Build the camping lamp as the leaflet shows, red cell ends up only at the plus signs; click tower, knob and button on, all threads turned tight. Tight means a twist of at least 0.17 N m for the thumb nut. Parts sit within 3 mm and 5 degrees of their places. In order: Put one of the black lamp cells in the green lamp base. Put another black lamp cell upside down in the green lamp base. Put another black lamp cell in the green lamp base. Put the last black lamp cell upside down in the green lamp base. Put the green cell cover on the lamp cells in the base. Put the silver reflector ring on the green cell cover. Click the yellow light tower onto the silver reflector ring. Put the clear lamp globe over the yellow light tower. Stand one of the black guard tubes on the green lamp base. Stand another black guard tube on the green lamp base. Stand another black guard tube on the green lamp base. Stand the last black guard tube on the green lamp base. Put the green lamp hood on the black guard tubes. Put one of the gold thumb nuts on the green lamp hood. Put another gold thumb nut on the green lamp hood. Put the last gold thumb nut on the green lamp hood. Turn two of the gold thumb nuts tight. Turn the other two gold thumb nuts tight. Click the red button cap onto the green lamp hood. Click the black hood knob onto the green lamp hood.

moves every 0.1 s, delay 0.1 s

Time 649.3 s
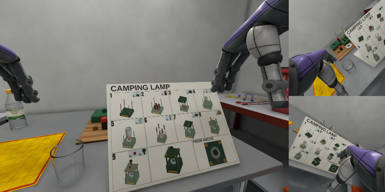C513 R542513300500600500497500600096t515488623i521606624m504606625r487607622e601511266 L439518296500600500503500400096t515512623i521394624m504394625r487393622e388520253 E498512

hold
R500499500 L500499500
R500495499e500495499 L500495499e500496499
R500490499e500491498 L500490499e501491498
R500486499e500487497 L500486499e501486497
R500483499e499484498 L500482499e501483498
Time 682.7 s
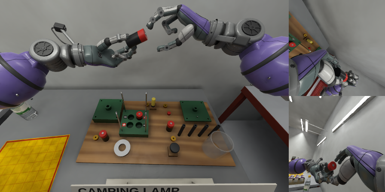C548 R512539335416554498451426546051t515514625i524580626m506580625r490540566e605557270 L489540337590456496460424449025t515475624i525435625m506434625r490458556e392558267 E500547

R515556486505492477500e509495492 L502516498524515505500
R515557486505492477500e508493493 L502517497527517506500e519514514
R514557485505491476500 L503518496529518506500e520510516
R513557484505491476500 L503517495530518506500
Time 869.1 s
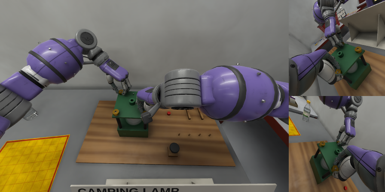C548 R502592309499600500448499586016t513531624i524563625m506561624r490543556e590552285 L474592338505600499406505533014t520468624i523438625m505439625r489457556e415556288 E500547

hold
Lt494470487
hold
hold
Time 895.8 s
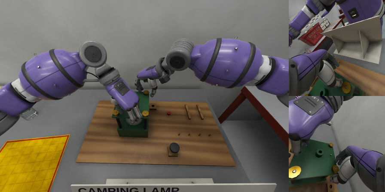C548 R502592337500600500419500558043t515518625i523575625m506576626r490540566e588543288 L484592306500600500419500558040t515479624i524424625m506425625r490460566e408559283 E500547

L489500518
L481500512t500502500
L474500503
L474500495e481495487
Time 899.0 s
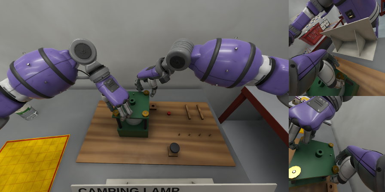C548 R502592337500600500419500558043t515518625i523575625m506576626r490540566e588543288 L476591310500600500418500558045t514485624i524424625m506425625r490460566e404558280 E500547

L490500500t500498500
L492500498t501497500
L497500499
hold
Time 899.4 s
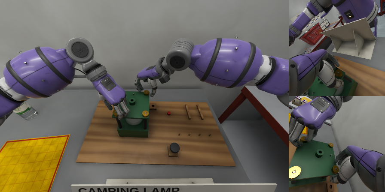C548 R502592337500600500419500558043t515518625i523575625m506576626r490540566e588543288 L473591310500600500418500558043t514482624i524424625m506425625r490460566e403557279 E500547

hold
hold
R500500500500486500500t500503500i500498500m500496500 L500500500500486500500t501497500i500503500m500503500
R500500500500470500500t500505500i500496500m500494500 L500500500500470500500t501495500i500505500m500505500
R500500500500460500500t500505500i500496500m500494500 L499500500500458500500i500505500m500505500
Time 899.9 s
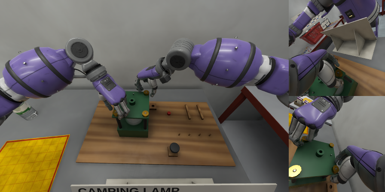C548 R502592337500600500409500541038t515520625i523573625m506572626r490540566e587544289 L473591310500600500409500541037t515480624i524427625m506427625r490460566e399558276 E500547

R500500500500454500500t500505500i500496500m500495500 L499500500500451500500t500495500i500505500m500505500
R500500500500453500500t500505500i500496500 L500500500501448499500t500496500i500504500m500504500e475491472
R500500501500451500500t500501499i501500500m500499499 L500500500501447499500t500498500i500501500m500501500
R500500500500451500500t501508498i500496499m500495498r500500499 L500500500500448499500t501490498i499505499m500505499r500500498
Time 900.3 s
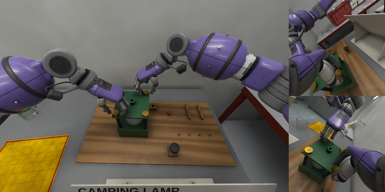C548 R503592337500600500401500484028t515525625i523569625m506568626r490540566e576547294 L473592310499600500402499478028t515475625i524432625m506432625r490460566e389555265 E500547

R500500500500451500500t500500499i500500501m500499500r500500501 L500500500500447499500t500498500i500501500m500501500r500499500e498507493
R500500500500456500500t500507499i499497499m500497499r500500499 L501500500501444500500t500501500r500500501
R500500500501475499500t501513497i499494499m500495498r500500497 L501500500501443500500r500500501
R500500500501491498500t501516496i499493498m500493497r500500497 L501498501501448500500t500501500
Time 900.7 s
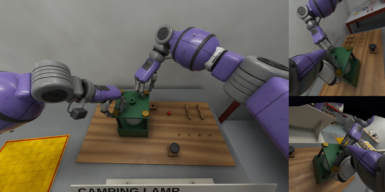C548 R502591337498600499431498428022t516529623i523567625m506564624r490540565e559545298 L473591310500600499445499416024t515473624i524434625m506434625r490460566e392559266 E500547

Rt499497501i501501501m500504502r500500499 L501498500501467500500
R500500500500500499500t499495501i501503501m500505502r500500503
Rt499495501i501503501m500505502
R500500500i500501500
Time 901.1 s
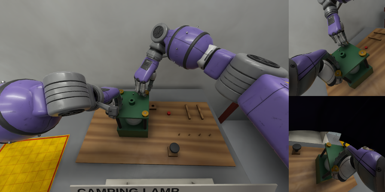C548 R502591337499600499433499426026t515527624i524567625m506567625r490540565e558545299 L473591310500600500482500402025t515474624i524433625m506433625r490460566e397563270 E500547

Rt500504500i500496500m500496500 Lt500496500i500504500m500504500
R501500500500504500500t500506499i499497500m500497499 L500501500500503500500t500495500i500505500m500505500
R500500500500509500500t500501500i500499500e512499498 L500500500500509500500t500499500i500502500m500502500
R500501500500517500500t500502500i500499500m500499500 L500500500500518500500t500492498i499502499m500502499r500500499
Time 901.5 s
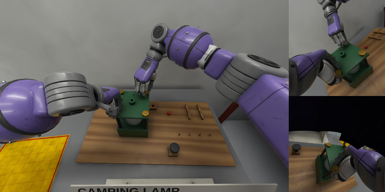C548 R503591337499600500430499428021t515529624i523564625m506565625r490540566e560545298 L473591310500600500479500402020t515472625i524437625m506437625r490460566e396562269 E500547

R500501501500528500500t502512497i499494498m500494498r500500498 L500500501500527500500t501484495i499505498m500505497r500500497
R500501500500541500500t503523492i498488496m499489496r500500497 L499501501500537500500t501479493i499508497m500508496
R501500500500551500500t504528490i498487496m499488495e551501483 L499500501500546500500t501478492i499508497m500508496r500500497
R500499499500553500500t503524491i499488496m500491496r500500497 L500499501500547499500t501478492i498509497r500500497
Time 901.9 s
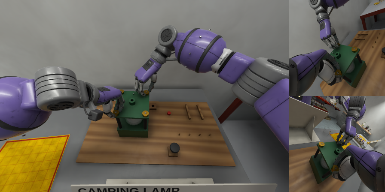C548 R503592337500600500405500468016t514531624i523563625m506561624r490540564e576546294 L473592310499600500439499421017t516470624i524438625m506438624r490460563e389557263 E500547

R500500499500553501500r500500497 L500500501500546499500t501477492i498511497m499510496
R500500499500551501500t503520493i498489497m500492497 L500499501500545499500r500500497
R499500499500548501500t504517494i498491497m499493497r500500497e518494491 L500499501500543499500t500478492
R499500499500547500500t504515496i498492498m499493498e505514495 L500500501500543500500t500479493i499510497m500508497r500499497
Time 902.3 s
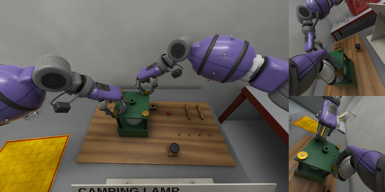C548 R503592337500600500408501540016t513532624i524563625m506562624r490541561e588543289 L473592310500600500403500474016t517469624i523438625m505439624r490460560e390556266 E500547

R499500500500550500500t504513496i499493498m500494498r500501497e494528498 L501500501500545500500t500481494i499509497m500507497
R499499501501540501500t504512496m500495498 L501500501500547500500t499483494r500499498
R499499501501520501500t504511497i499494498r500501498 L501500501500548500500t499484495i499508497m500506498r500499498
R499499500501506500500m500496498r500501499 L501499500500538500500t498485495m501504498
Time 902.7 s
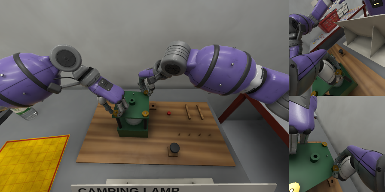C548 R503592337499600500447500585017t514530624i523562625m506562625r490541557e586551288 L473592310500600500407500537015t518469624i524437625m505439624r490458557e400558276 E500547

Rt504513496 L501499500499519500500t497486496r500499499
R499499500t503514496i499494498r500501499 Lt495486495
Rt503515496i499493498m500495499
Rt503516495m500495498
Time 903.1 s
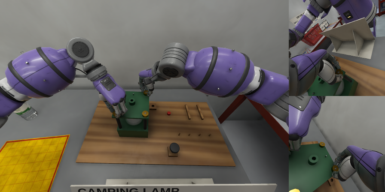C548 R503592337499600500448500586017t514530624i523562625m506562624r490543556e586551288 L473592310500600500420500559015t519469624i524437625m506439624r490457556e404558279 E500547

Lt495485495i498509497
hold
Rt504515496
Rt504514496
R499499500500498500500t502507498i500497499m500498499 Lt497493498i499504499m500502499
R499499500500495500500t499500500i500501500m500501500 Lt500501500i500499500m500499500
R499499500500488500500t500499500 L500500499500498500500
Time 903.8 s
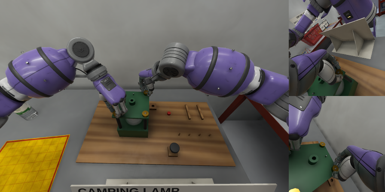C548 R502592337499600500444500583019t514529624i524563625m506562625r490543556e586551288 L473592310500600500419500559018t519470624i524436625m506439624r490457556e404558279 E500547

R499500500500479500500t500499500i500502500m500502500 L500500499500494500500t500501500i500498500m500498500
R500500500500468499500t500499500i500502500m500502500e505492499 L499500500500485500500t500501500i500498500m500498500
R501500500500460500500 L499500500500473499500t500501500i500498500m500498500
R501500500500455500500 L499501500500466498500t500501500e476497477
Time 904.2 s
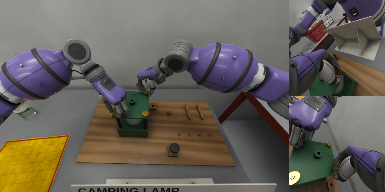C548 R502592337500600500416500554022t514528624i523565625m506565625r490543556e587549288 L473592310500600500409500541021t519472624i524434625m506437624r490457556e399558275 E500547

R500500501500451500500 L500500499499462498500
R500500501500449500500r500500501 L500500499499461498500
R500500500500447501500t501500500m500501500r500499504 L499501500500459498500
R500500499500444500500i500501500r500498506 L499501500501459498500
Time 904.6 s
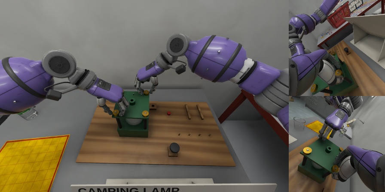C548 R503592337500600500401500486023t514528624i523566625m506565625r490542557e578550292 L473592310502600500401502486023t519473624i524434625m506436624r490457556e390556265 E500547

R499500499500442500500m500501500e444488520 L500500500501472498500t498500500m500498500r500501504
R499500500500442500500r500499503 L500500499501489498500t498501500i500499500m501497501r500501505
R500500501501443499500t500499500r500500502 L500500500500498499500t498501500r500501505
R500500500501444499500m500501500r500500502 Lr500501504
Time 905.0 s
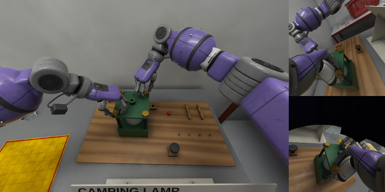C548 R502592337498600500444499417024t515527624i523566625m506566625r490541562e553545299 L473592310504600502408505462025t517473624i524433625m506434625r490458560e387556261 E500547

R500499500500464499500r500500503
R500499499500484498500 Lt499500500m500499500r500501503
R502500500
Lt499501500r500500502
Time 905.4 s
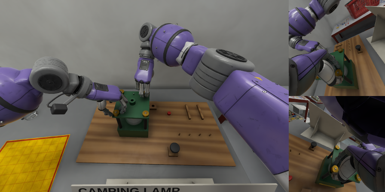C548 R502591337499600499473499404025t514526624i523566625m506567625r490541565e540542299 L473592310504600502408505462026t516474624i524433625m506432625r490460564e387556261 E500547

Rt501502500i500499500m500499500r500499501 Lt499499500i500501500m500502500r500500502
R499500500500502500500t501505500i500496500m500496500 L499501500t499496500i500507500m500505500
R500500500500506500500e509498501 Lt500491500i500509500
R501500500500515500500t500501500i500501500m500501500 L500501500t500496500i499504500m500505500
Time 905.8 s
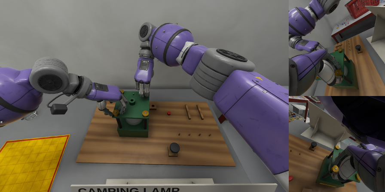C548 R502591337500600500467500405020t515528625i524564625m506564625r490540566e542542299 L473592310505600502408505462019t515471625i525437626m506437625r490460566e387556261 E500547

R500500500500525500500t500507498i500499499m500499499r500501499 L500501500t500502500i499499500m500505500
R500501500500537500500t502516495i499494498m500495498r500500497 Lt500495499i499504499m500502500
R500501500500546500500t503524491i499489497m499490496r500500497 L500502500t502481495i499511497m499506497r500500498
R500500499500552500500t504526490i498488497m499489496r500500497e562512487 Lt503470489i498516495m499510495r500500497
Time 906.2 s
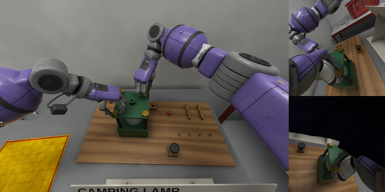C548 R502591337501600500428501430017t514531624i524563625m506563624r490540564e559546298 L473592310505600502408505462017t515471625i524438626m506439625r490460566e387556261 E500547

R500500499500553501500i498488496m499489496r500500497 L500502499500501501500t504465485i497518493m499513493r500500497
R500500499500554501500m500490496r500500497 L500502499500509501500t504467485r500500497
R500500499500553501500t504523492m500491497r500500497e545499482 L500502499500519500500t504468486r500500497
R500500500500550501500t504521493i498491497m501493497r500501497 L501502499500523500500r500500497
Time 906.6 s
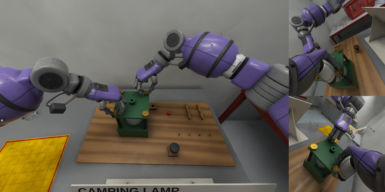C548 R503592337501600500400501509015t514532624i524562625m505562624r490540560e581548291 L473592310505600502403505478014t516468624i525438625m505440624r490460561e388556262 E500547

R500500500500548501500t504519494i498492498r500501497 L501502499500523500500t502470488i496517494m500511495r500500497
R499500500501534502500t504517495i498493498m500494498 L501502499499524501500t501471488i497516494r500499497
R499500500501517501500t505515495m500495498r500501498 L501502499499525501500t501473489i497515495m501510496
Rt505514496i499494498 L501502498500526501500t500474490m501509496r500499498
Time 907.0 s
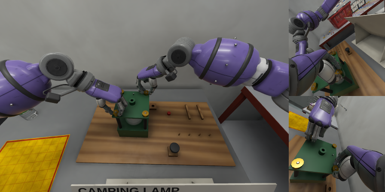C548 R503592337500600501412499547016t513531624i524562625m506562624r490541557e588546288 L473592310505600500400505506014t517468624i525438625m505441624r490459558e392558268 E500547

Rt505513496m500496498r500501499 L500502498500527500500t499475490r500499498e514500517
Rr500501499 L500502497499521500500t498476491i497514495m500508496
Lr500499499
Lt496477492m500507497
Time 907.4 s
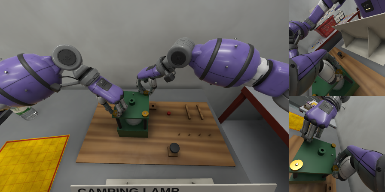C548 R502592337500600500412500547016t514531624i524562625m506562624r490543555e588545288 L473592310505600499405505532014t519469624i524438626m505441624r490458556e396558272 E500547

Rt504515495i498493498m500495498 Lt495477491
Rt504516495 Lt495476491i498515495
hold
Rt505516495i498492497 Lt494475491
hold
Lt496477492
Rt502507498i499496499m500497499 L500501498t497489496i498507498m501503498
Rt500499500i500500501m500501500 Lt500500499i500499500m501500500
R500500500500498500500i500501500 L500501498500499501500t500501500m500499500
R500500500500494501500t500499500i500502500m500502500 L500500498500495501500t500501500i500498500m500498500
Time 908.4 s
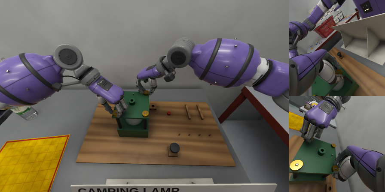C548 R502592337500600500411500546019t513529624i524564625m506563624r490543555e588546288 L473592310505600499405505531017t519470624i525437626m505440625r490457556e396558273 E500547

R500500500500483501500t500499500i500502500m500502500 L500500499500485500500t499501500i500498500m500498500
R500500500500468501500t500498500i500502500m500502500 L500500499500474500500t500503500i500496500m500497500
R500501500500457502500m500502500 L500500500500466500500t498504500i500494500m500494500r500501504
R500502500500451503500m500501500 L500500500500462500500t497503500i499495500m501493500r500501505
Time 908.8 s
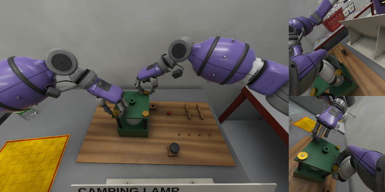C548 R503592337498600500400498507023t513528624i524566625m506566624r490543555e583548290 L473592310504600500400504498024t518474625i525433626m505436625r490458556e391557267 E500547

R500501500500459503500t501499500r500499503e469502513 L500500500500469499500t497501500i499498500m501496501r500501505
R500500500500478502500t501499500i500501500r500498506 L500500499500483499500r500501506
R500500500500493500500m500501500r500498506 Li500501500r500501505
Rt501499500m500501501r500499506 Li500501500r500501504
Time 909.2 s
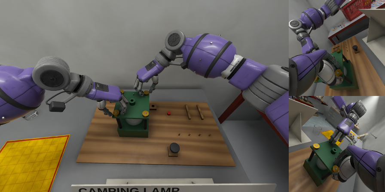C548 R502592337495600498405495470025t514527624i524567625m506566624r490541561e575549294 L473592310504600501405504470028t516475625i524431626m506432626r490459564e388555262 E500547

Ri500501500m500501501r500499505
hold
Rr500500502
hold
hold
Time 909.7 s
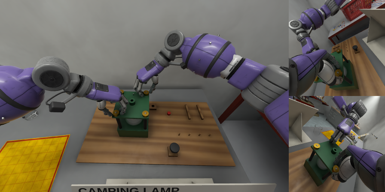C548 R502592337495600498405495470027t515526624i524568625m506567625r490540566e575549294 L473592310504600501405504470028t516475625i524432625m506432626r490460566e388555262 E500547

R500500501t500504500i500496500m500495500 L500501501t499495500i500505500m500506500
Rt500509500i500491500
Rt500504500i500496500m500495500 L499501500t500495500i500506500m500506500
R500501500t500498500i500495500m500495500 Lt500500499i500506500m500505500
Rt501511497i499495499m500494498r500500499 L500502500t500493498i499503499m500503499
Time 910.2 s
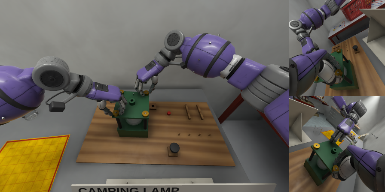C548 R502592337495600499405495470019t515528624i524562626m506562626r490540566e575549294 L473592310505600501405505470019t515472625i524438626m506438626r490460566e388555262 E500547

Rt503524491i498490496m500490495r500500497 Lt502480494i498509497m500508496r500500498
Rt504534486i497486494m499486493 Lt503468488i497514494m500513493r500500497
R500501500500502500500i497486494m499486493r500500497 L499502500500501500500t504466486i498515494m500514493r500500497
R499501500500510500500i497485494m499485493r500500497 L500501500500508500500t505466486i498516494m499515493r500500497
R499501501500520500500m500485493 L500501499500516501500r500500497
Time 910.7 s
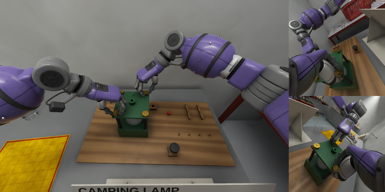C548 R502592337495600499403495475014t514532624i524561625m505561625r490540562e576549293 L473592310505600501404505474015t513469624i524439625m507440625r490460562e388556263 E500547

R499501501500525500500r500500497 L500501499500521501500r500500497
R499501501500526500500 L500501499500522500500t505470487m500513494r500500497
R500501501500526500500r500501497e519494492 L500502498499522500500t504472488i497516494m500511494r500499497
R500501501501526500500 L500502497499522500500t502473489i497514495m500510495
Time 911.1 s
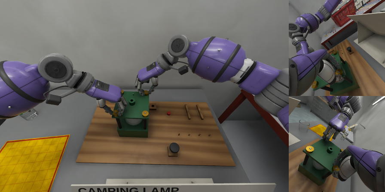C548 R502592337496600500400496506014t513532624i524561625m505561625r490540559e584548289 L473592311505600501400505500014t517469624i524437626m506441625r490460559e392557267 E500547

R500501502501525500500 L500502497499522501500t500475490m499509496r500499498
R500501502500524501500t508530487i497486495m500487494r500501498 L500502496500521501500t498476491m500508496r500499499
R500500503500517501500 L499502496500514501500i498517494
Lt496476491i499515495r499499499
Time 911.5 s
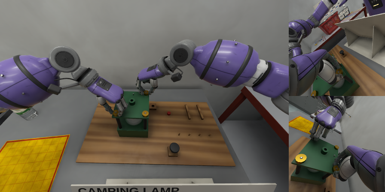C548 R502592336495600501408495538014t511532623i525560625m505561625r490542556e589546287 L473592311505600500404505527014t520469624i523436626m505443624r490458557e396558272 E500547

Rt510529488i497487495r500501500 L499502496
Le499497500
Rt511528489i496488496 Lt494476491i499516495m500506497r500499500
Rm500488495
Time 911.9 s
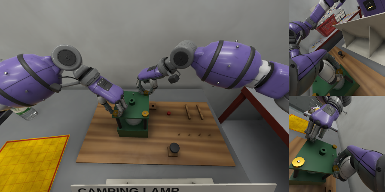C548 R502592337495600501409495541014t511532624i525560625m505561625r490543556e589546287 L473592311505600500404505529014t520469624i523436626m506443624r489457556e396558272 E500547

hold
R500501502
R500501501t508521493i498489496m500492496 Lt495482494i498512496m500505498
Rt502507498i500496499m500497499 L499501497t498494498i499504499m500502499
R500500501500500499500t499500500i500501500m500501500 Lt500501500i500499500m500499500
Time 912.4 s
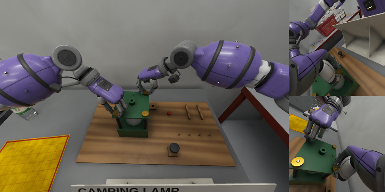C548 R502592337495600502409495541015t512531624i524562625m506561625r490543556e589546287 L473592310505600500404505529015t518469624i524436626m505442625r489457556e396557272 E500547

R500500500500497499500t500499500m500502500 L499501498499498500500i500499500m500499500
R500500500500491500500t500499500i500502500m500502500 L499500498499492500500t500502500i500498500m500498500
R500500500500479500500t500498500i500502500m500502500 L499500499500480501500t500502500i500497500m500498500
R500499500500467500500t500495500i500505500m500504500r500499501 L500500499500469501500t500505500i500495500m501494500r500501501
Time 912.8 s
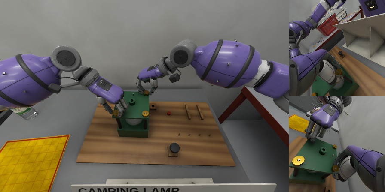C548 R502592337496600501404495527020t512529624i524565626m506563625r490543556e587547288 L473592310504600499401504516020t518472624i524434626m505439625r489457556e394557270 E500547

R499500500500461500500t502496500m500504500r500499505 L500500499500463500500t499503500i500498500m501493500r500501505
R499501500500463500500t502498500r500499505e472501513 L500501499500465499500t498502500
R499501500500475500500t502500500i500501500r500499505 L500501500501477499500t498500500r500501505
R500500500i500499500r500499505 Lt498500500r500501505
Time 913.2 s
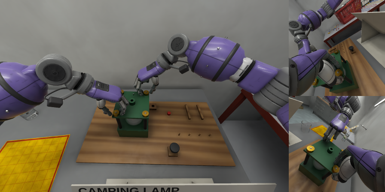C548 R502592337495600499402495482028t514525624i524569625m506567625r490542561e578548293 L473592310504600501404504473028t517475624i524432626m506432625r490458560e388555262 E500547

Ri500499500r500499504 Lr500501504
Rt501500500m501501500r500499503 Li499500499r500501503
hold
L500500500
